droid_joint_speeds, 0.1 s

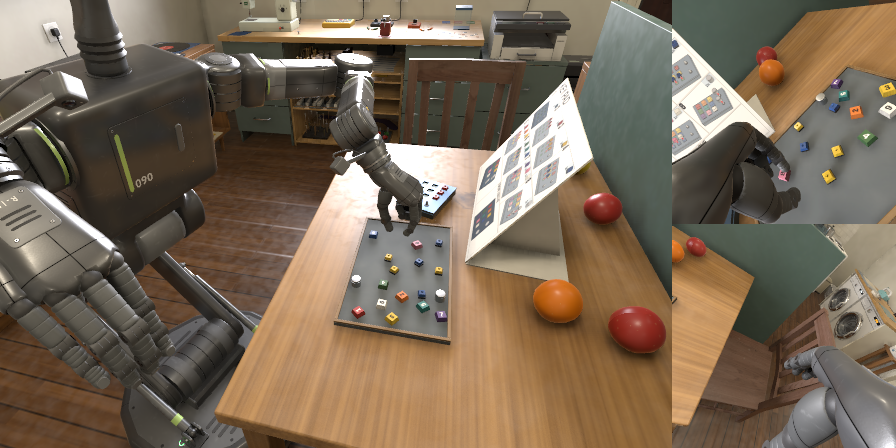R joints 104 73 -56 127 -96 98 -128, 410 -294 289, 0 0 -100, 100 0 0, 96, tips 15 -12 123, 21 106 124, 4 106 125, -13 107 122, -28 104 102. L joints 84 60 -83 126 46 -77 72, 480 224 67, 0 0 -100, -100 -5 0, 11, tips 15 -28 125, 15 -65 125, 6 -44 74, -10 -40 66, -21 -39 59. Torso joints 189. Camera 704 -387 560, -42 68 -60, 87 50 -4

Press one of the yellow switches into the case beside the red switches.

[0.00, 0.00, 0.00, 0.00, 0.00, 0.00, 0.00, 0.00, 0.000, 0.000, 0.000, 0.000, 0.000, 0.000, 0.000, 0.000, 0.000, 0.000, 0.000, 0.000, 0.000, 0.000, 0.000, -0.15, -0.21, -0.06, -0.04, -0.25, -0.14, 0.26, 0.89, 0.000, 0.000, 0.000, 0.000, 0.000, 0.000, 0.000, 0.000, 0.000, 0.000, 0.000, 0.000, 0.000, 0.000, 0.000, 0.000]
